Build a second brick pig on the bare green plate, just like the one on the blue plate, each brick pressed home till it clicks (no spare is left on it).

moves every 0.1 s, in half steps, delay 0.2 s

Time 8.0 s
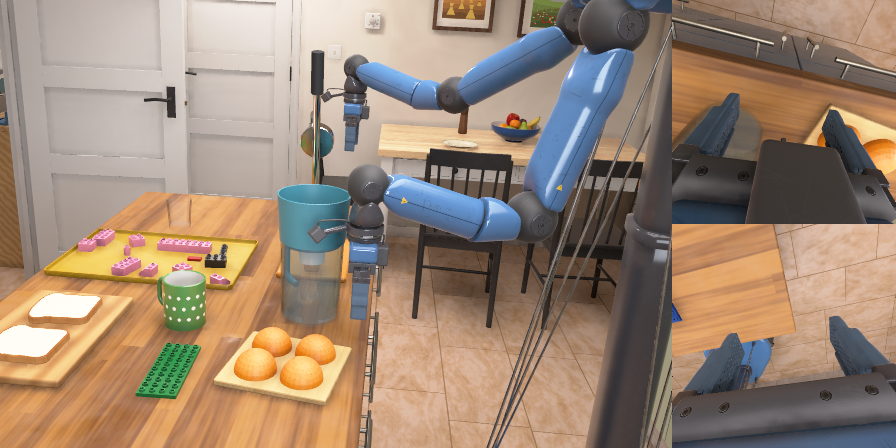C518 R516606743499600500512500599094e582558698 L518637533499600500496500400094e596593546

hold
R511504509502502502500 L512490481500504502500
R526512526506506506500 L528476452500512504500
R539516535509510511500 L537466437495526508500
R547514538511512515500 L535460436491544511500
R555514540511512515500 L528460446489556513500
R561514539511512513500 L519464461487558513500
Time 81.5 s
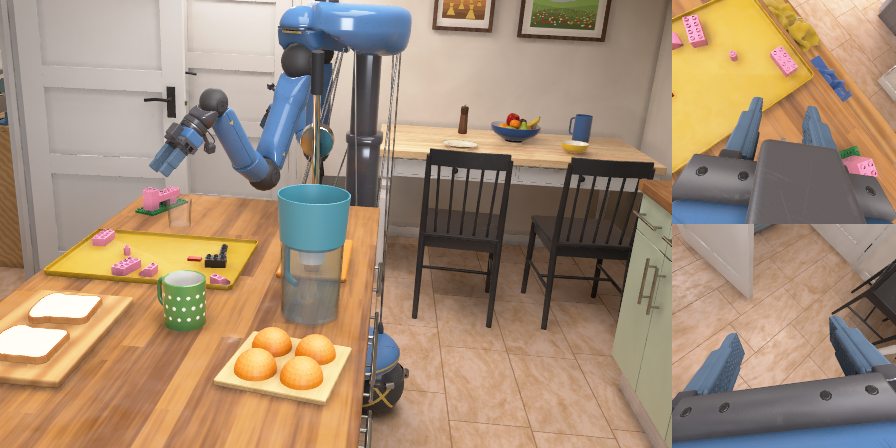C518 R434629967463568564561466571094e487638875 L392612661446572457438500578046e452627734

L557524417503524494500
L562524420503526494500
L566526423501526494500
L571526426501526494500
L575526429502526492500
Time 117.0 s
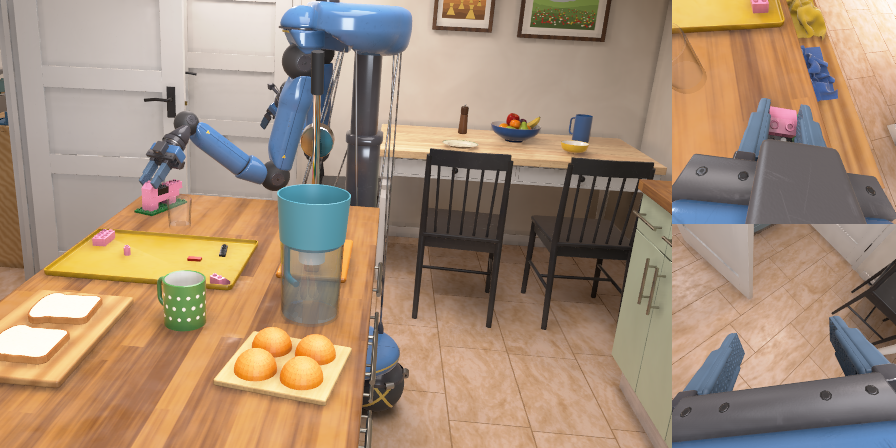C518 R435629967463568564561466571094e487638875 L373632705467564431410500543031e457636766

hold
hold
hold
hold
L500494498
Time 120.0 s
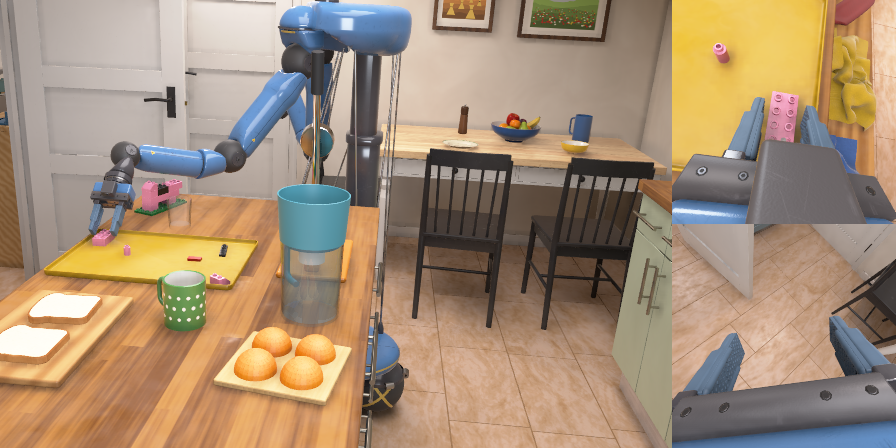C518 R434629967463567564561466571094e487638875 L363645637495567426400500507043e427614732

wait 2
L500500502500500500460
L500500502500500500460
L500500500500500500460
L500500500500500500460
hold
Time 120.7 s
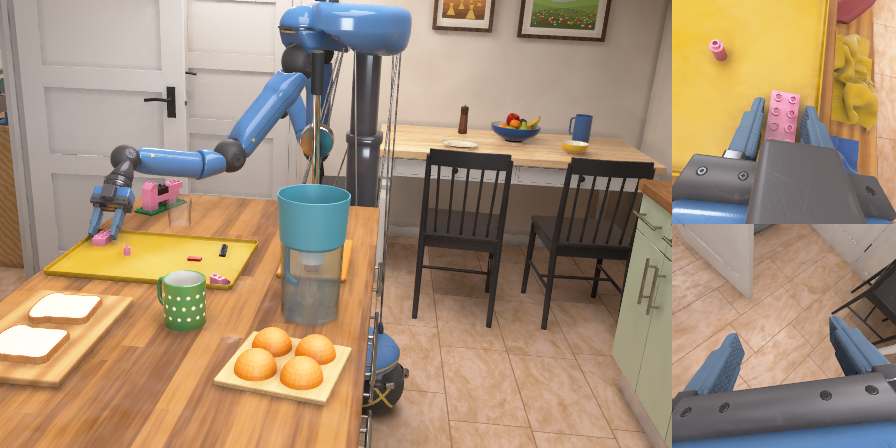C518 R434629967463567564561466571094e487638875 L363647637495567426400500507041e427614732

hold
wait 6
L504470513500502500500
L507440530500504500500
L512434555500508500500
L515442580500512500500
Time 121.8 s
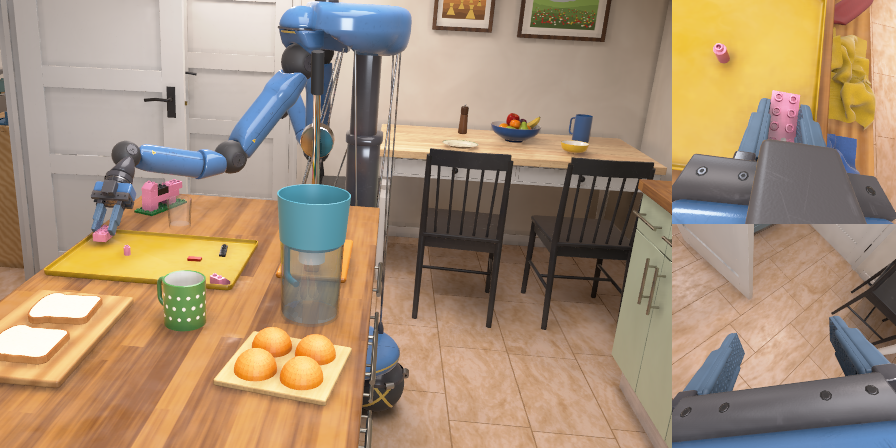C518 R434629967463567564561466571094e487638875 L363642639494567426400500508030e427615732

L519452593500512500500
L520460598500512500500
L520466599500512500500
L519470601500514498500
L519476601500514498500
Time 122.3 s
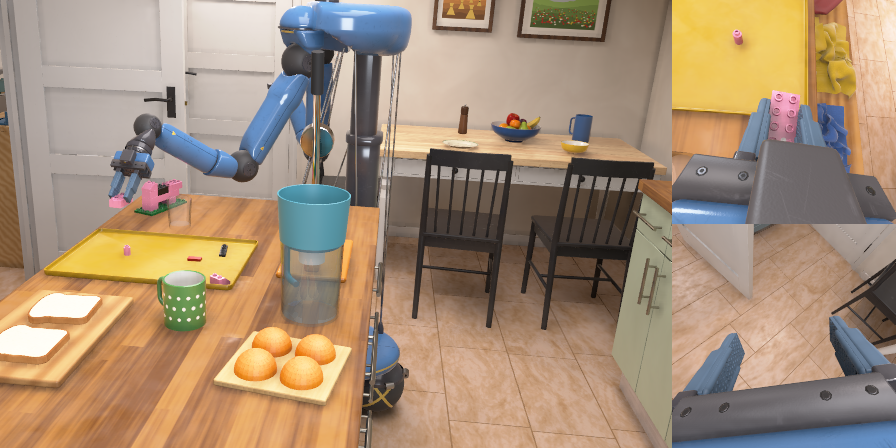C518 R434629967463567564561466571094e487638875 L368628662485567427402499520030e435624744

L521480604500512500500
L520486606500512500500
L520492606500514500500
L520498606500514500500
L519502603502512498500
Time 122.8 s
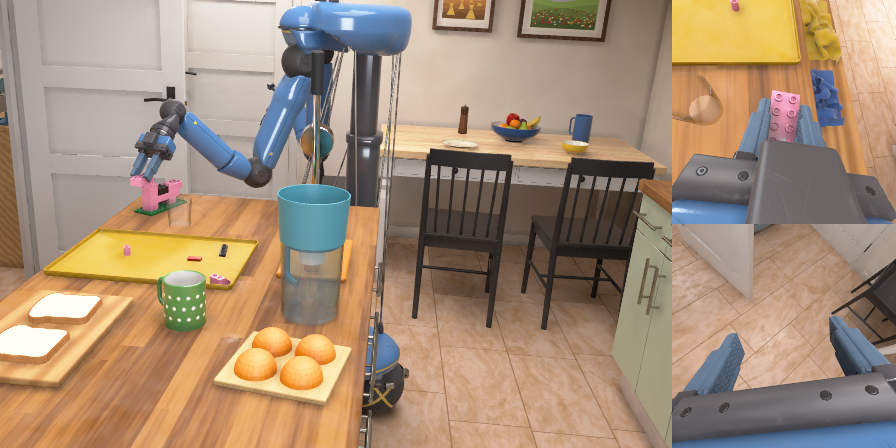C518 R434629967463567564561466571094e487638875 L373623691476567430405500532030e444632757

L516504585502510498500
L511506559500508500500
L507512538500506500500
L504512523
L502508511
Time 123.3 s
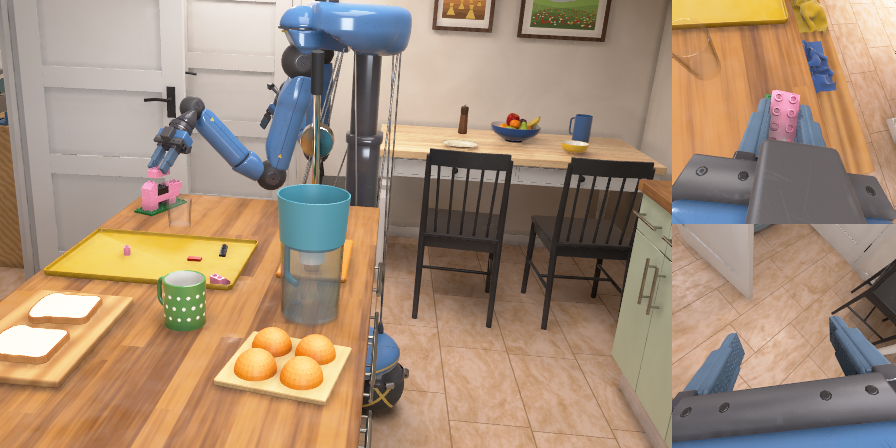C518 R434629967463567564561466571094e487638875 L378623714469567433409500542030e454636767

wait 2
L500500500
L500502500
L500508500
L500514500
L500520500
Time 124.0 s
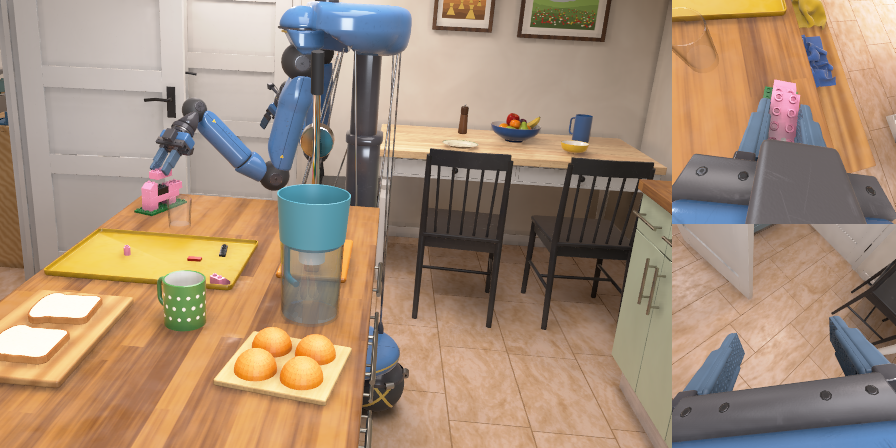C518 R434629967463567564561466571094e487638875 L378625716469567433409500542030e457637768

L500524500
L500518498
L499510496
L498504498
L500504500
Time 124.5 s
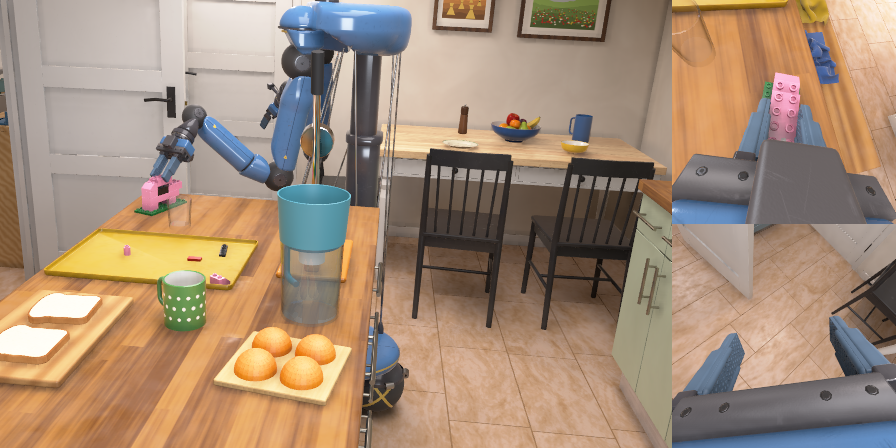C518 R434629967463567564561466571094e487638875 L378630716469567433409500542030e460637769

L500504500
L500506500
L500518500502500498500
L500528500505500497500
L500530500
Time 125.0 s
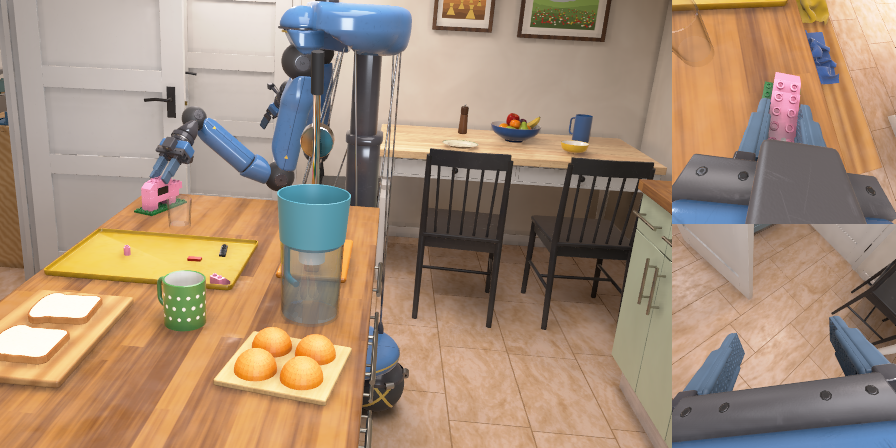C518 R434629967463567564561466571094e487638875 L378631715468567433409500542030e461637769

hold
hold
L500512500502500498500
L500502500500500500516
L500500500
hold
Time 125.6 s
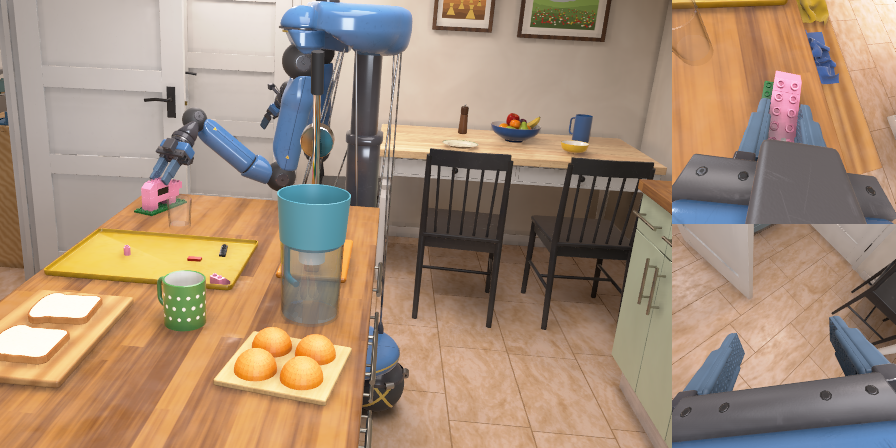C518 R435629967463568564561466571094e487638875 L378632716468567433409499542030e461637769

hold
L502494500
L508468500
L515440495
L523432466500502500500
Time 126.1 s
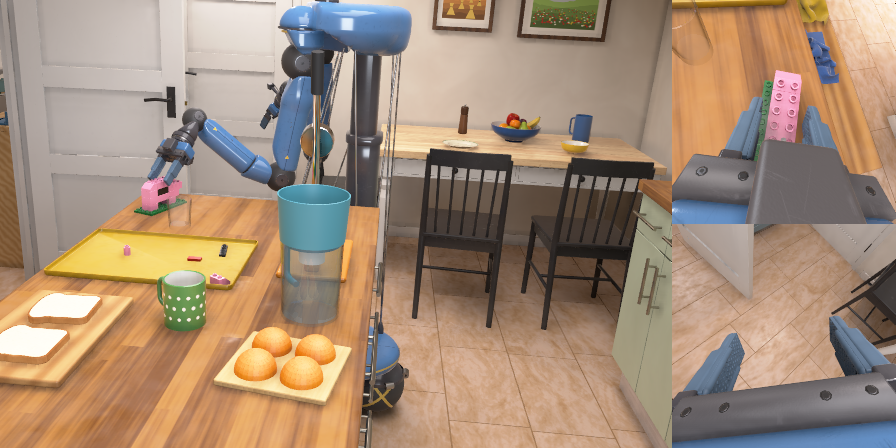C518 R434629967463567564561466571094e487638875 L378632716468567433409499542046e461637769

L529438432500504498500
L531452412500504498500
L531464402500504500500
L529470400500504500500
L529470402500504500500
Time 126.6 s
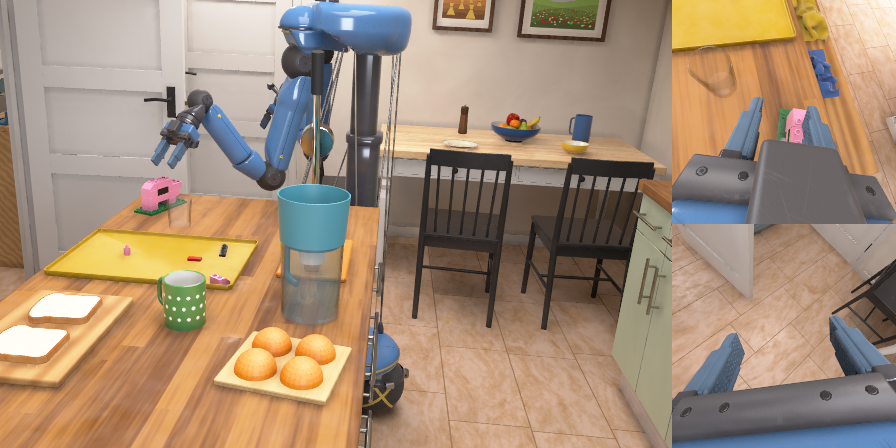C518 R434629967463568564561466571094e487638875 L384616703467567434411500545046e454636763

L531470404500504500500
L531472402500504500500
L533476401500504500500
L535480401500504498500
L537486401500504498500
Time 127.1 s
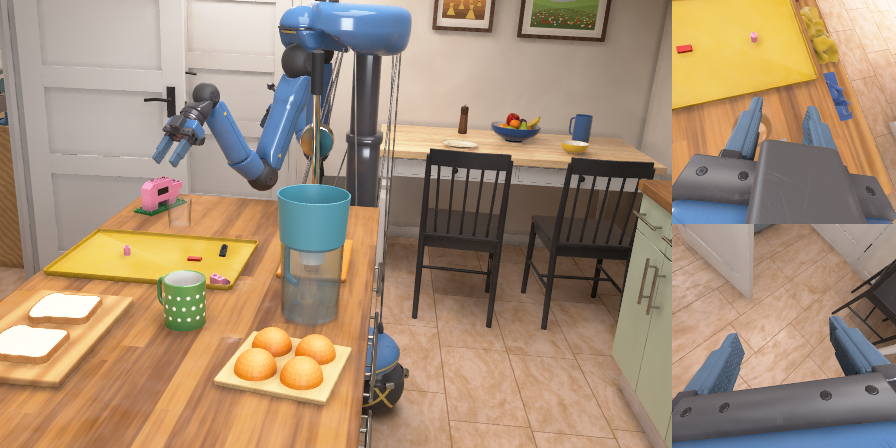C518 R434629967463568564561466571094e487638875 L393608675464568436413499549046e449631747

L539492402500504500500
L541498404500504500500
L545504405500504500500
L547512405500504500500
L548520407500506500500
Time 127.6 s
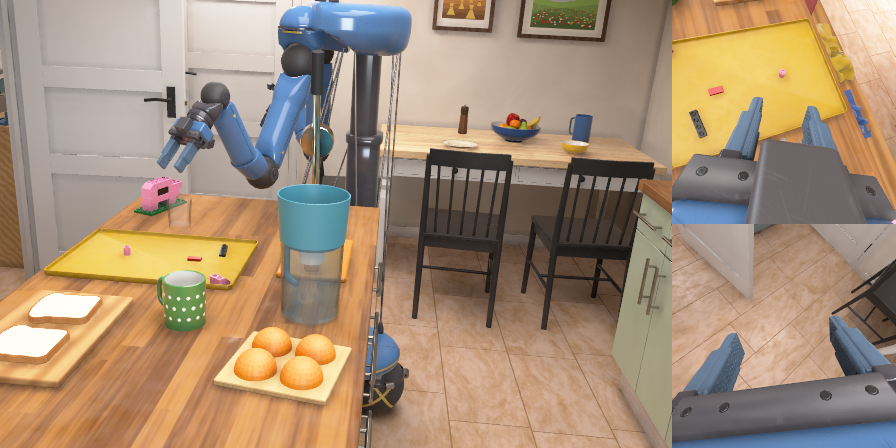C518 R434629967463567564561466571094e487638875 L403605647461568438415500553046e451625729

L550528412
L551534414500504500500
L552542418500504500500
L554546423498504500500
L555552425498504498500
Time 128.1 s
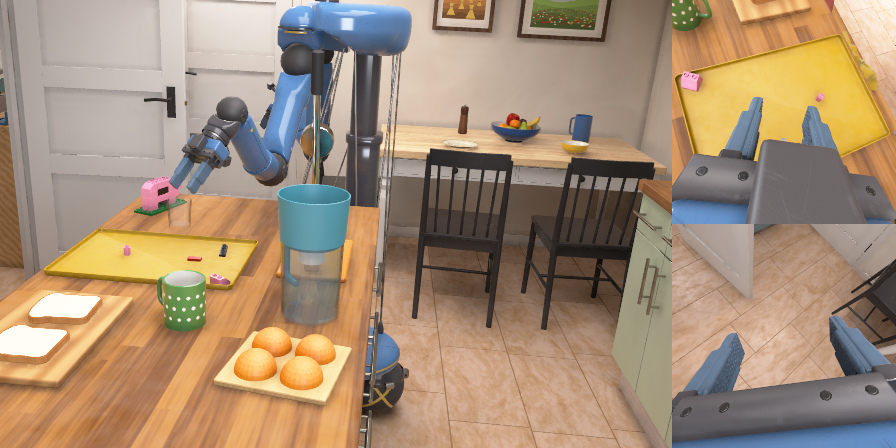C518 R434629967463567564561466571094e487638875 L417611621458569441418499557046e459619717

L555554425500504498500
L553554427500504500500
L553556427500504500500
L552558429500504498500
L550556432500504498500
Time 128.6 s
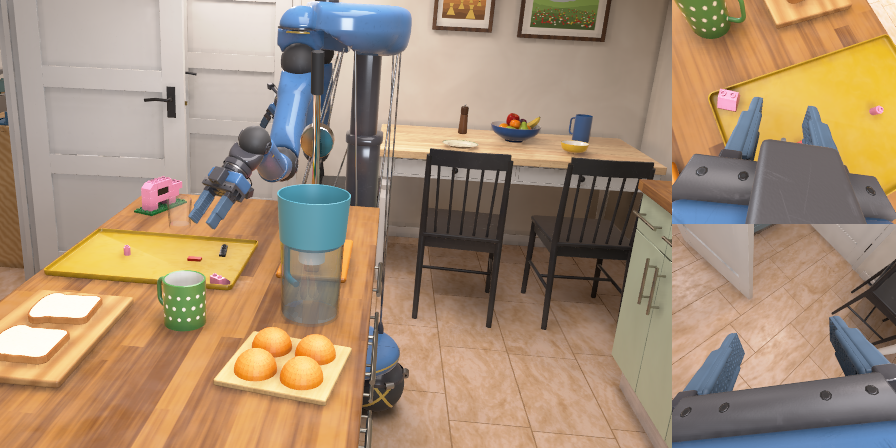C518 R434629967463567564561466571094e487638875 L432625600456569442420500560046e467612708

L538552448
L525546466500502500500
L511528484
hold
hold
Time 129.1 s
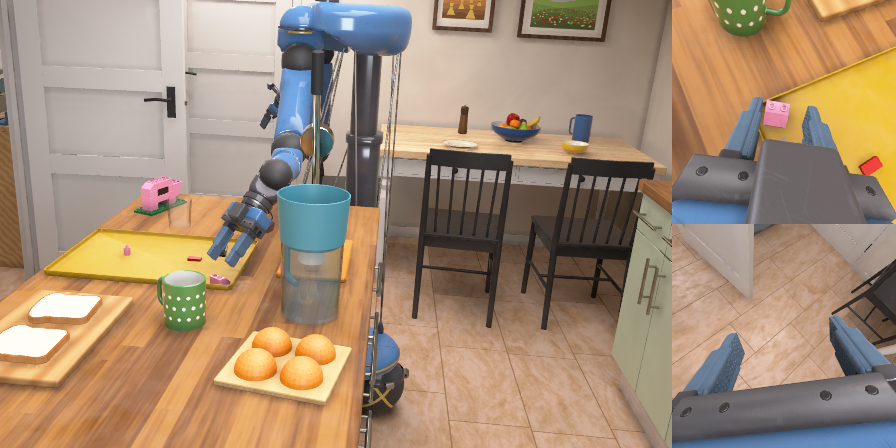C518 R434629967463567564561466571094e487638875 L445639584454569444422499563046e473599696

hold
hold
L498502500
hold
L498500500
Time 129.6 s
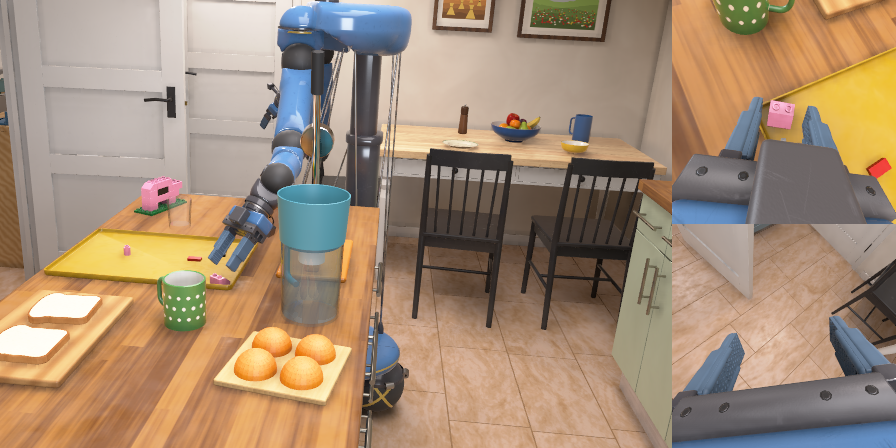C518 R434629967463567564561466571094e487638875 L445640583454569444422500563046e473598696

hold
hold
hold
L495510495
L492518490
L492518490
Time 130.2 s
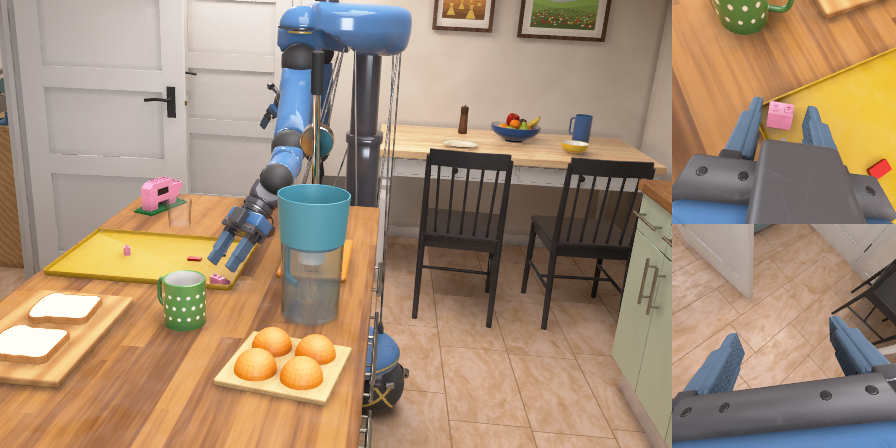C518 R434629967463567564561466571094e487638875 L444641583454569444422500563046e473598696

L494512491
L495510495
L496508497
hold
hold
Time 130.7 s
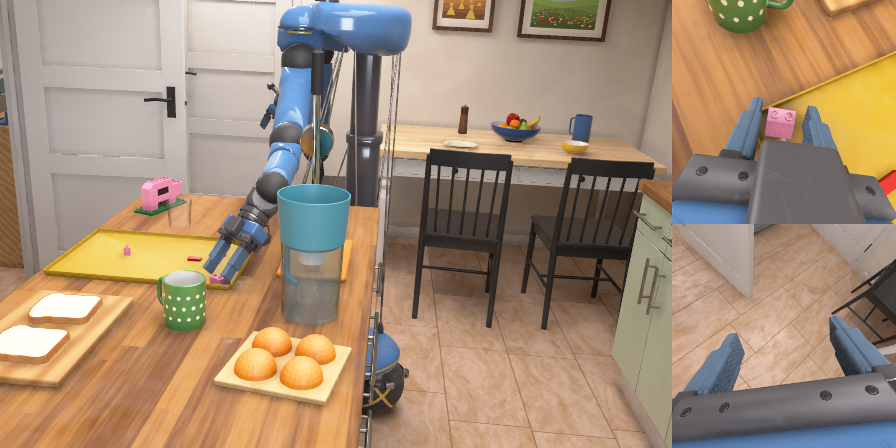C518 R434629967463567564561466571094e487638875 L442645581454570444422499563046e472593693

hold
L502500500500500500460
L502500500500500500460
L500500500500500500460
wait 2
L500500500500500500469
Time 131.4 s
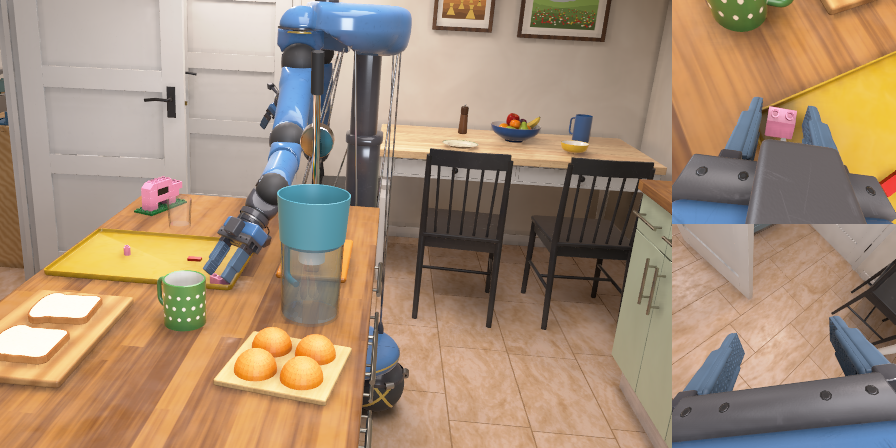C518 R434629967463567564561466571094e487638875 L443646581454569444422500563046e472592692

hold
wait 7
L502500500
hold
hold
hold
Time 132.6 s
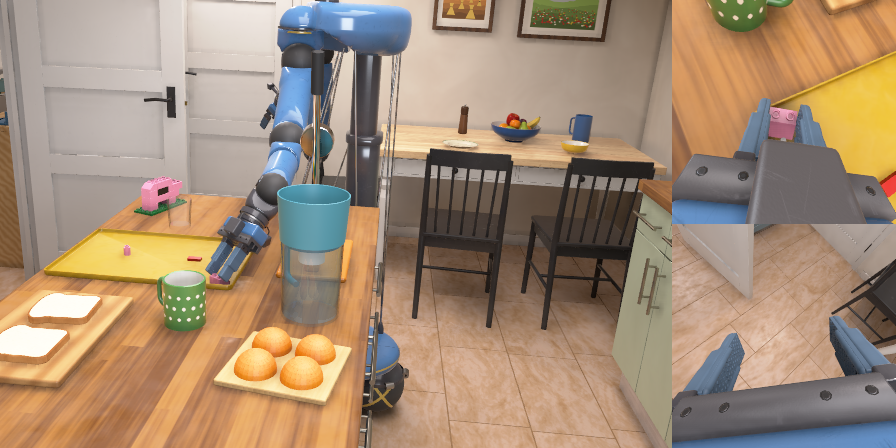C518 R434629967463567564561466571094e487638875 L443646581454569444422500563031e472592692

R500496500 L500496500
R500486500e500486500 L500484500e500490502
R500470500e500468500 L500470500e500472502
R500456500e500460502 L500456500e500464502
R500452500e497460507 L500450502e499466504
R500454502e497460506 L500454502e500466502
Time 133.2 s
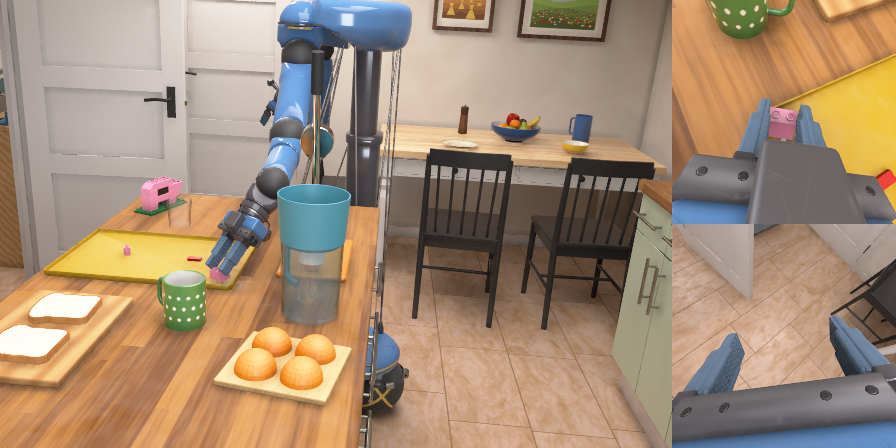C518 R434624967463567564561466571094e487635875 L443641581454569444422500563031e472589692

R500458502e500460502 L500460500e500462500
R500464500e500460498 L500464500e500460500
R500464500e503460496 L500462500e500462500
R502460500e500460498 L500460500e500462500
R502460500e500460498 L500460500e500462500
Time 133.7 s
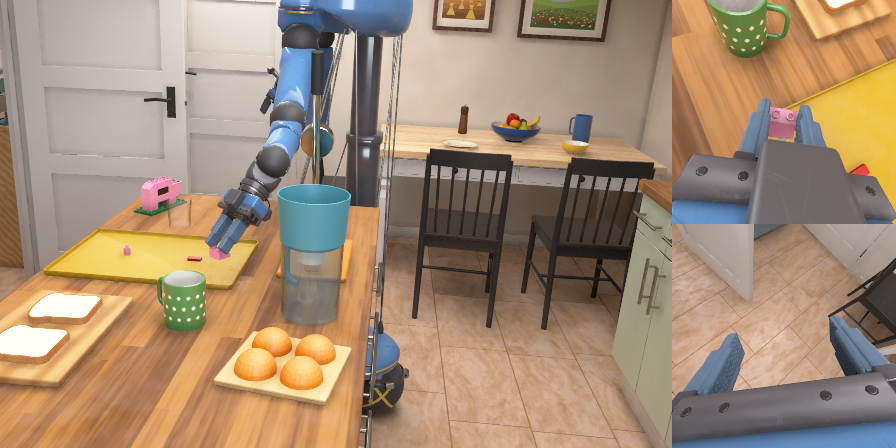C518 R434612967463568564561466571094e486624876 L443629581454569444422500563031e472579693

R500466500e503460496 L500466500e500460500
R500478500e506464491 L500478500e500462498
Re503482493 Le500480500
hold
hold
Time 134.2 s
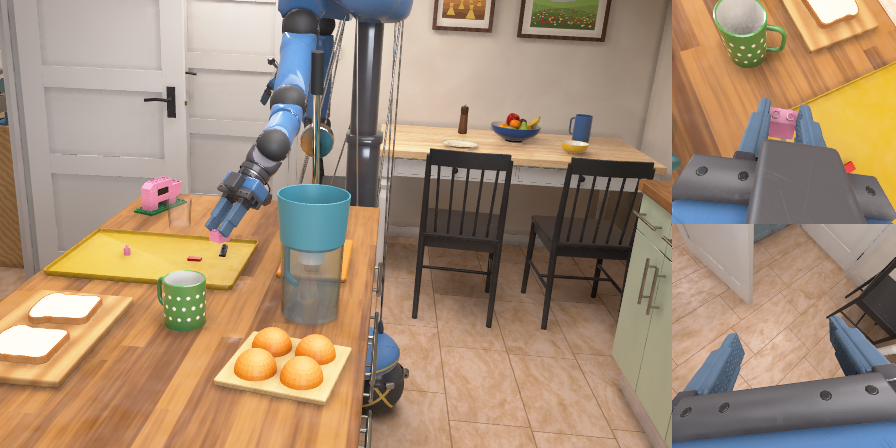C518 R434603967463567564561466571094e487613875 L443620581454569444422500563031e472568693

hold
hold
L492496523500498500500
L481494545
L473494564498498500500
L468490579500496500500
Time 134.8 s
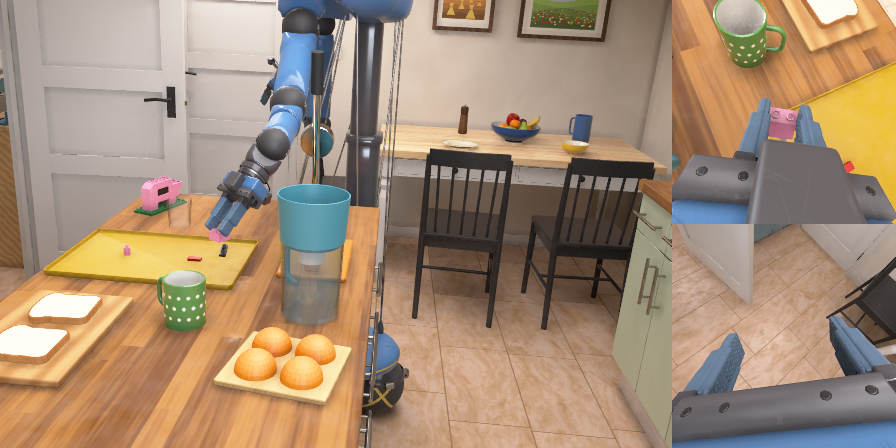C518 R434603967463567564561466571094e487613875 L442620582455570444422499563031e472571695

L462490592500496500500
L459490596500496500500
L459492598500496500500
L459494598500496500500
L459494598500496500500
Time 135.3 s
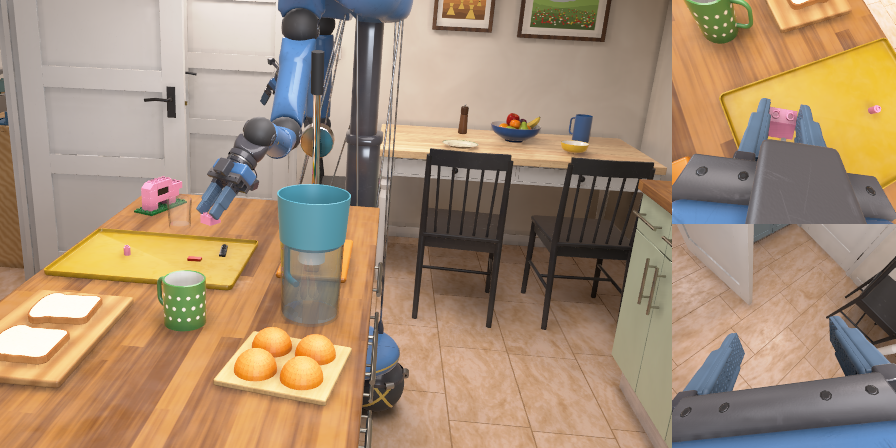C518 R434603967463567564561466571094e487613875 L433618605457569442420500560031e468594716

L459494598502496500500
L459496598502496500500
L459496598500496500500
L459496598500496500500
L459498598500496500500
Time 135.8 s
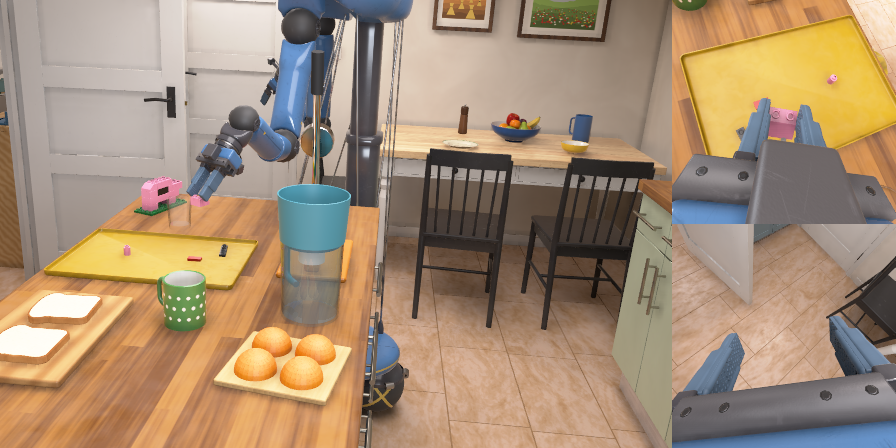C518 R434603967463567564561466571094e487613875 L422616632460570440417500556031e465606738

L459500598500496500500
L459500596500496502500
L459500596502496502500
L459502598502496500500
L459504596
